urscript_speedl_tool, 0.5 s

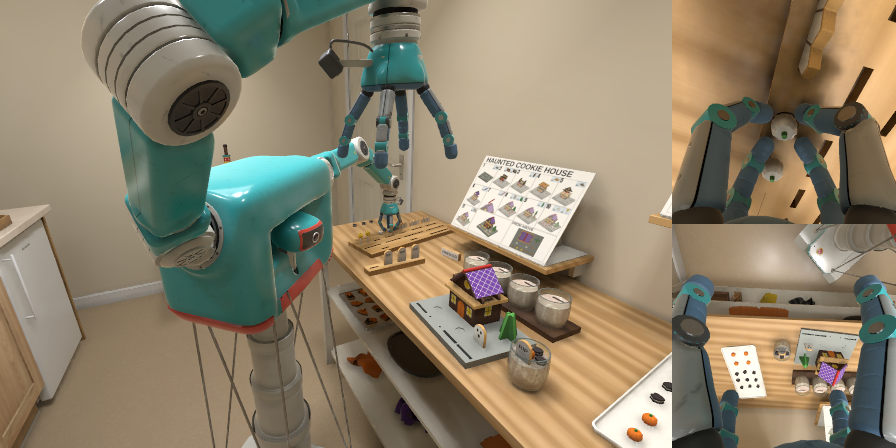R 75 67 473, 0 100 0, 35 0 94, 126, tips 0 -73 123, 72 0 123, 0 72 123, -72 0 123. L 219 565 1497, 1 100 0, 100 -1 2, 29, tips 0 21 122, 21 0 123, 0 -21 123, -22 0 122. Base. Camera 598, -2 33 94, 100 5 0

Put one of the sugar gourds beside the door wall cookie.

speedl(in_tool([0.000, 0.000, 0.000, 0.00, 0.00, 0.00]), a=5) # right
rq_move(0) # right
set_thumb([0.000, 0.000, 0.000]) # right
set_index([0.000, 0.000, 0.000]) # right
set_middle([0.000, 0.000, 0.000]) # right
set_ring([0.000, 0.000, 0.000]) # right
speedl(in_tool([-0.001, 0.000, 0.002, 0.00, 0.00, 0.00]), a=5) # left
rq_move(200) # left
set_thumb([0.000, -0.001, 0.001]) # left
set_index([-0.001, 0.000, 0.001]) # left
set_middle([0.000, 0.001, 0.001]) # left
set_ring([0.001, 0.000, 0.001]) # left
set_base([0.000, 0.000, 0.000])
